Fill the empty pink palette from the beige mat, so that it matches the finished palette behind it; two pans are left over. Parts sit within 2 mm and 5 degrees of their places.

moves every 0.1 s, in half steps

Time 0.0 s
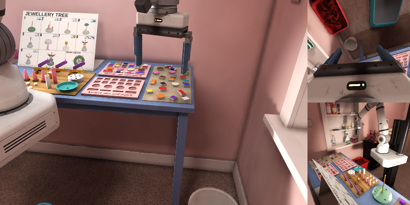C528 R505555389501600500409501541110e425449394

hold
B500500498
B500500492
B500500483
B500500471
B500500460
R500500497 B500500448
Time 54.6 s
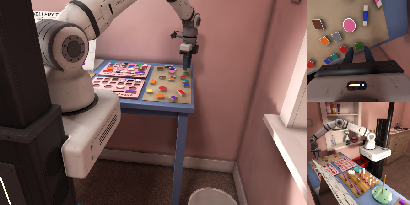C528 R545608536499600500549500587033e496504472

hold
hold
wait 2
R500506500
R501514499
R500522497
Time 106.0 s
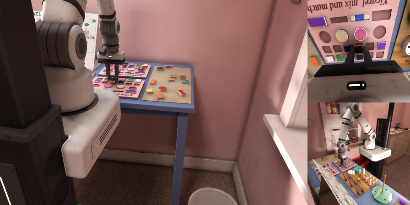C528 R456611502500600500401500514025e450468463

R500510500
R500508500
R500506500
R500506500
R500506500500500500510
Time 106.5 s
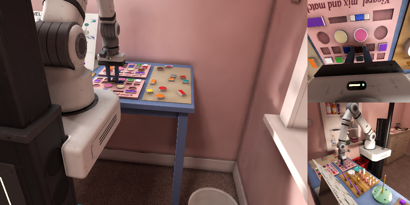C528 R456613502500600500401500514025e450470465

hold
hold
hold
hold
R500500500500500500492
hold
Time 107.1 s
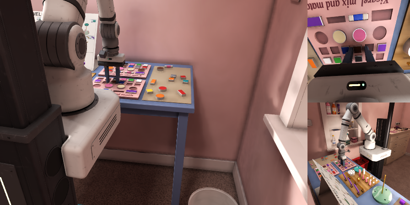C528 R456614502500600500401500514035e450470465

hold
hold
hold
hold
R500492500
R503482500
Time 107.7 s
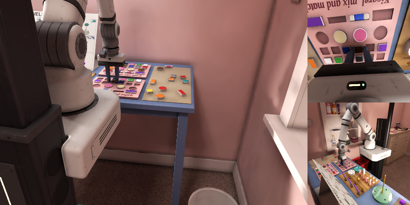C528 R456613502500600500401500514027e450470465

R511468502
R524460506501498501500
R552464514500494500500
R579472520500492500506
R599486524500492500500
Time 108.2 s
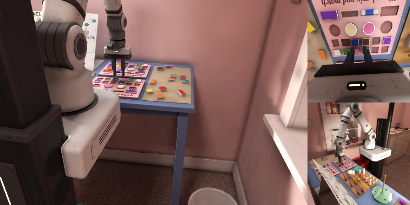C528 R466605505500600500401500510027e455466460

R606494525500492500500
R611500526500492500500
R612500528500492500500
R612500528500492500500
R611500526500490500500
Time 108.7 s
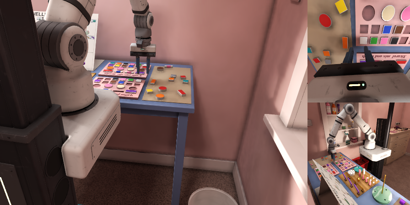C528 R493605511499600500400499504033e469471461

R611500526501490499500
R611500526501492499500
R612500528501492499500
R609502528500492500500
R606506525499490499500
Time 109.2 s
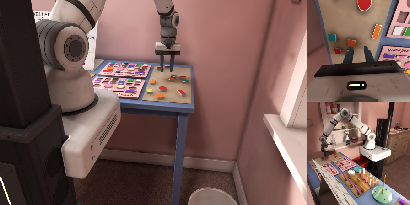C528 R521605518499600500400499496033e484481463

R599510524499492499500
R582512520501492499500
R559514515501494499500
R533510508501496499500
R514508505
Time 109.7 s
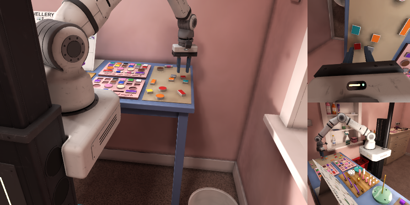C528 R539608523500600500401500489033e493492466

R504504501
hold
hold
hold
R500500500500498500500
hold
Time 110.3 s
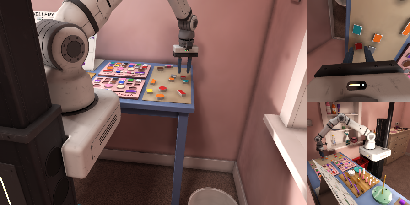C528 R539608523500600500401500489033e493492466

hold
hold
R500506500
R500514500
R500520500
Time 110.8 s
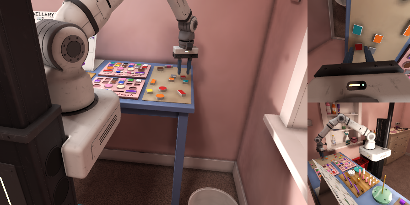C528 R539610523500600500401500489033e494493466

R500522500
R500520500
R500516500
R500510500
hold
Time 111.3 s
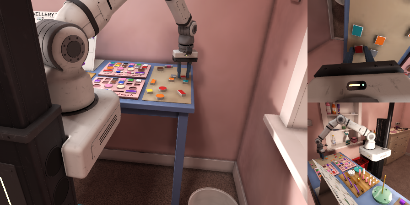C528 R539614523500600500401500489033e495496467

hold
R501500499500500500487
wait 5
R500498500500500500494
hold
hold
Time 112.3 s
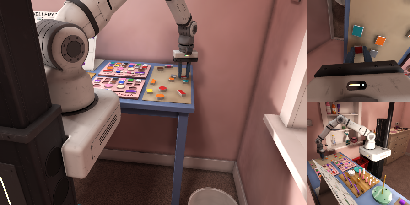C528 R540614523500600500401500489025e495496467

hold
R499490499
R496480499
R488466495
R477460490500504500500
R454462480500506500500
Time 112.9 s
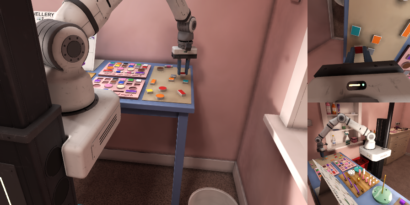C528 R537609522500600500401500489025e493491465

R429470469500508500500
R411484461500510500500
R404492457499512501500
R401498454499510501500
R400500456499510501500
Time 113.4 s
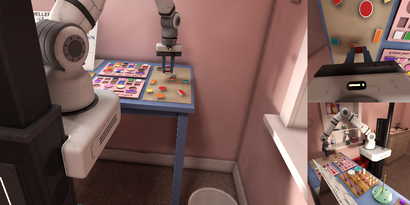C528 R517605513500600500400500498025e481477461

R400500456500510500500
R403500456500510500500
R406498458500510500500
R410500460499510501500
R425504467499510501500
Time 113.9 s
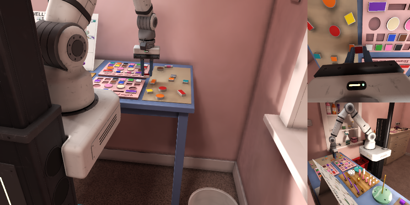C528 R493605502501600500400501507025e469468457

R443510473499510501500
R465512485500510500500
R480514490500508500500
R491512495
R497508497
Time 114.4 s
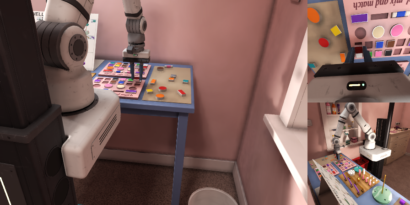C528 R484608498500600500401500514025e466467458

hold
hold
hold
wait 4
R501506501500502500500
R503512500
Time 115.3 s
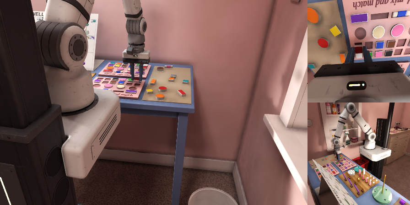C528 R484609498500600500401500514025e466468458

R503516500
R501516499
R500514500
R500512500
R500508500
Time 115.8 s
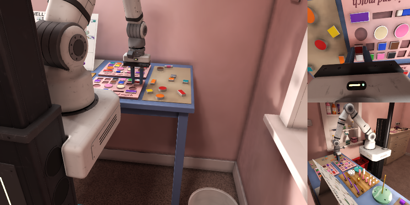C528 R484613498500600500401500514025e467470460

R500506500
R500506500
R500508500500500500510
R500508500500500500504
hold
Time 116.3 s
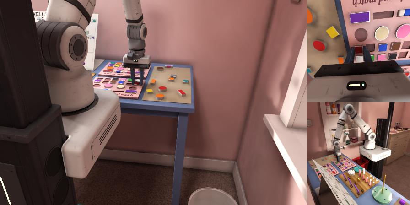C528 R484614498500600500401500514029e468471461

hold
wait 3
R500490500
R503480500
R510468501
R523462504500502500500
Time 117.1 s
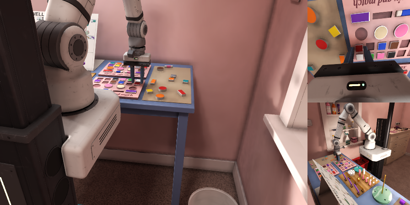C528 R485611498500600500401500514029e467469459

R550464510
R573472514500504500504
R592486518
R599494521500504500500
R603500520500504500500
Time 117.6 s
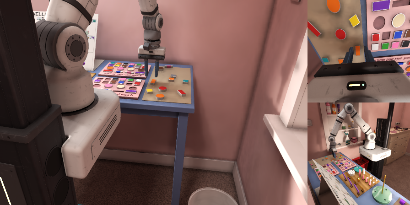C528 R503605502500600500401500517033e475470456

R605500521500504500500
R603502520500504500500
R602502521501504499500
R597506520501504499500
R592508518
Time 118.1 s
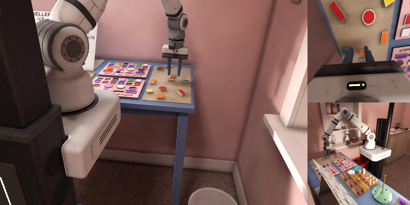C528 R528605507500600500402500520033e488479458

R576512514500504500500
R557514511
R532512507
R514508502
hold
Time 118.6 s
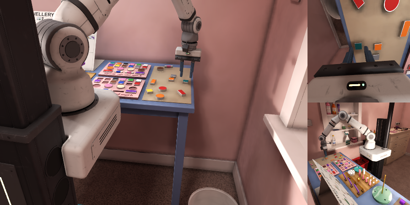C528 R541608509499600500402499522033e495486459

hold
hold
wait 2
R500508500
R500514500
R500522500500502500500
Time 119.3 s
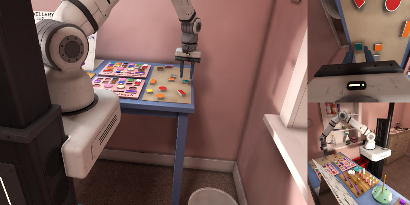C528 R541610509500600500402500522033e495487460

R500524500
R499522499
R500516500
hold
R500504500
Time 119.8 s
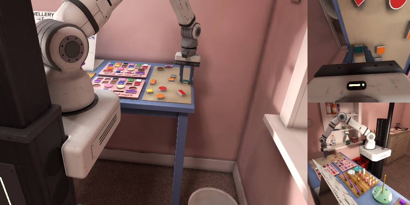C528 R541614509500600500403500523033e497489461

hold
R500500500500500500487
hold
hold
hold
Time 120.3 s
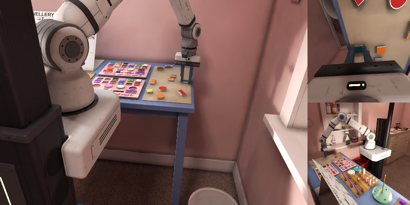C528 R541614509500600500403500523025e497490461

hold
R500500497500500500494
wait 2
R500500500
R500498500
R500490500
R497480500
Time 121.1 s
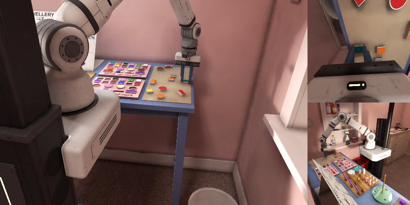C528 R541614509500600500403500523025e497489461

R487468502
R472460502500498500500
R444460503
R417470503500498500500
R396484506500498500500
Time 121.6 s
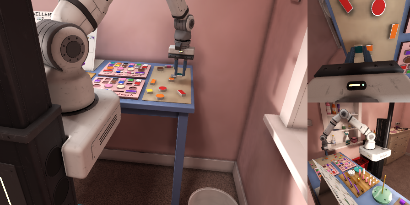C528 R531606510500600500402500522025e489481459

R386494505
R383498505499496501500
R383498505
R383498505500496500500
R383500505
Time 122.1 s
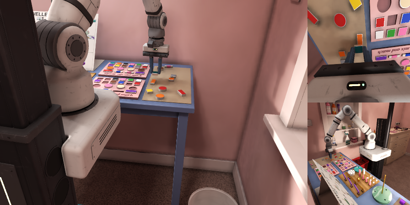C528 R502605511500600500402500520025e474473461

R383500505500498500500
R383500505499498501500
R383498505
R383500505501496501500
R383500505
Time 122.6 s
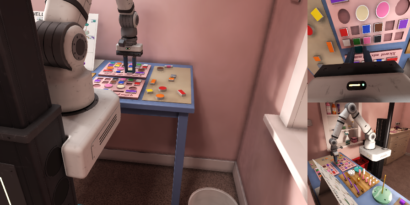C528 R472605512500600500402500518025e458469462

R383500505
R387500506499498501500
R393502506
R411506503499496501500
R432510501
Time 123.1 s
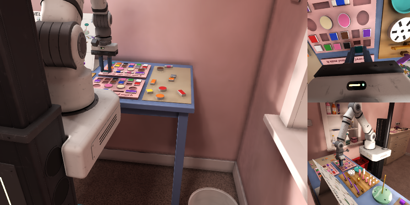C528 R445605513500600500401500515025e443468464

R459512501
R477512501500498500500
R490510502
R496508502
hold
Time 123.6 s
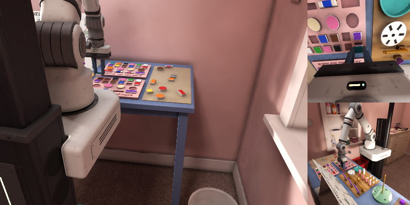C528 R439608514500600500401500514025e439470466

hold
hold
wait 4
R500504500
R501510501
R501516501
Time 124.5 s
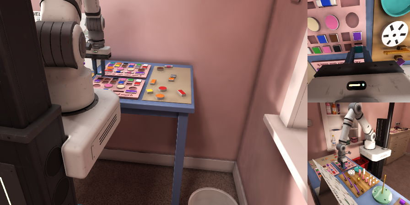C528 R439610514500600500401500514025e439471466

R501516501
R500514500
R500510500
R500508500
R500506500
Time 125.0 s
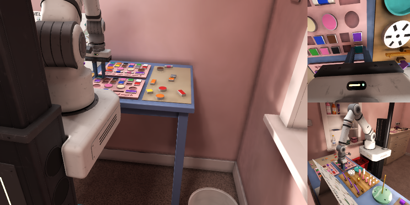C528 R439613514500600500401500514025e439473469

R500506500
R500508500500502500510
R500504500500502500504
hold
hold
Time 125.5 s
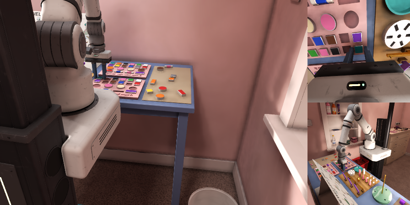C528 R439614514500600500401500515029e439473470

hold
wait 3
R501492499
R503480500
R510468504500498500500
R522462512500496500500
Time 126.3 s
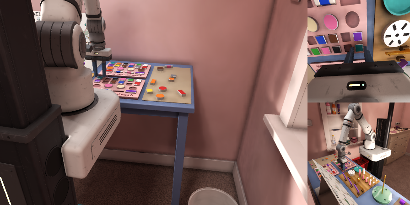C528 R440610514500600500401500514029e440471467

R545464524500494500500
R569472537500492500514
R586486545500490500500
R596496549500490500500
R598500550500492500500
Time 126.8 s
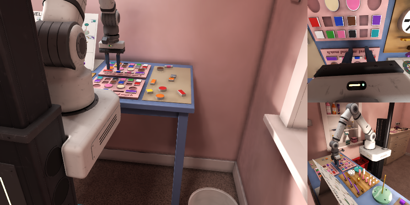C528 R457605523500600500400500507041e449472467

R599500551500492500500
R598500550500490500500
R598500550501490499500
R599500551501492499500
R598500553501492499500
